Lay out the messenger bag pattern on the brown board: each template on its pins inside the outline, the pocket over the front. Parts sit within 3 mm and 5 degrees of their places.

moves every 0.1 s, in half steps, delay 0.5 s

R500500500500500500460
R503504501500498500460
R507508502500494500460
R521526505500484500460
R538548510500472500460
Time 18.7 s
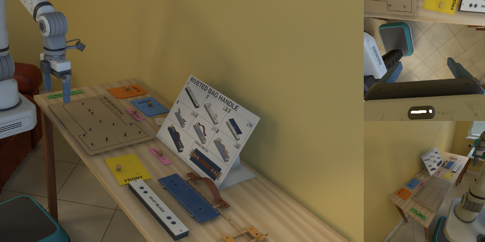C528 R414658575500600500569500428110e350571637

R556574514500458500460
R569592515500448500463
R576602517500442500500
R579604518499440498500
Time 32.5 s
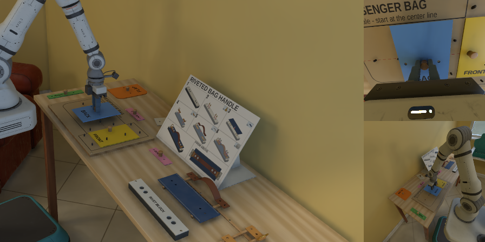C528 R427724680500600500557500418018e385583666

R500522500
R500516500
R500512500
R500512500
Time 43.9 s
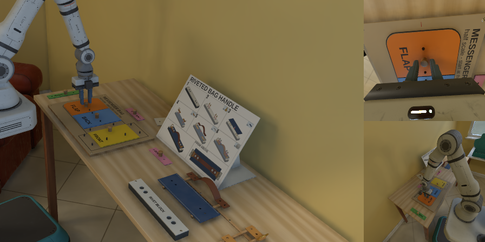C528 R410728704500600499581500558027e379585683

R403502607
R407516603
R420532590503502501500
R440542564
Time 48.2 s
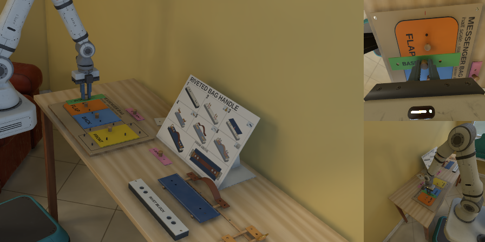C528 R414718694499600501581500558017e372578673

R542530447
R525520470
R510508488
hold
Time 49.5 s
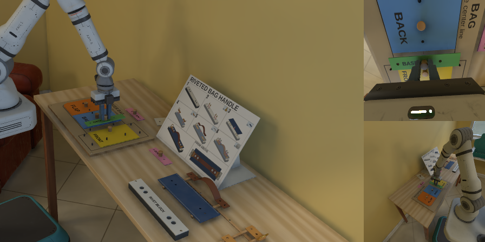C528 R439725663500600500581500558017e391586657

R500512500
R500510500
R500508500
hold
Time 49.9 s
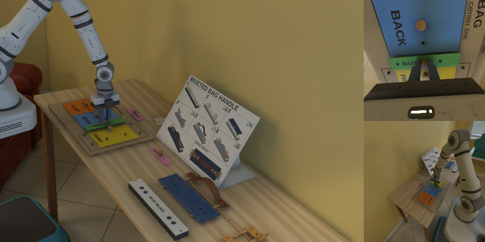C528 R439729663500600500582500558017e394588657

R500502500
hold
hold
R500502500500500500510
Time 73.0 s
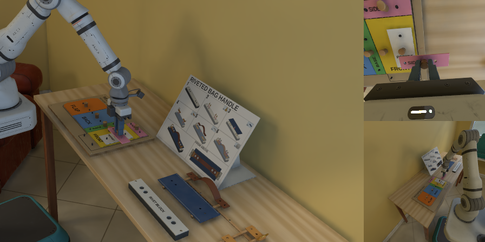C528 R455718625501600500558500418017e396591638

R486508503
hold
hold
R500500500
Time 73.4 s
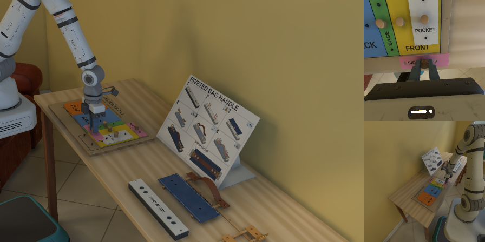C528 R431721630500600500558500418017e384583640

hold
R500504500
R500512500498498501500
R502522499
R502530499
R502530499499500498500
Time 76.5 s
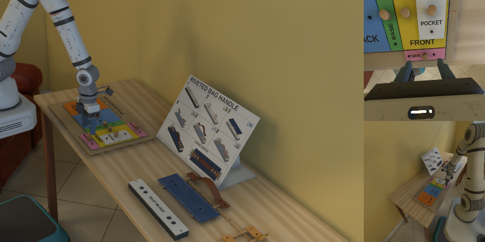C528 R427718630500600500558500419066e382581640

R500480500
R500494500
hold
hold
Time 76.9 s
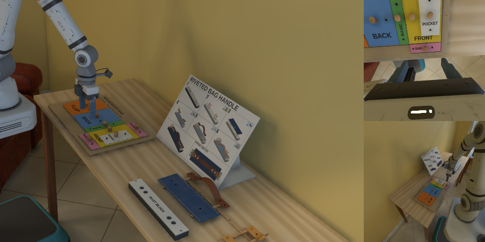C528 R427700630500600500558500419080e366574644

hold
hold
hold
hold
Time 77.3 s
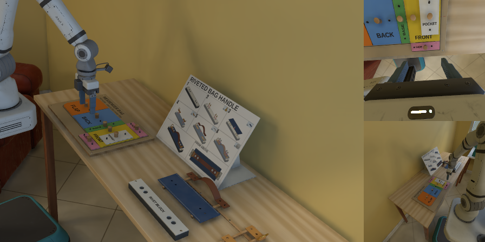C528 R427697630500600500558500419080e362573645

hold
hold
hold
hold
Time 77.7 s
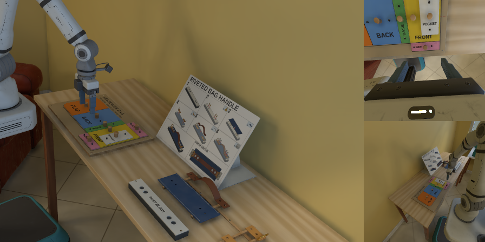C528 R427697630500600500558500419080e362573645

hold
hold
hold
hold
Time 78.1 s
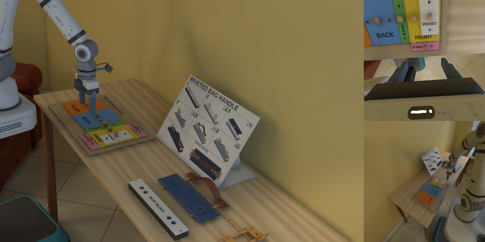C528 R427697630500600500558500419080e362573645

done
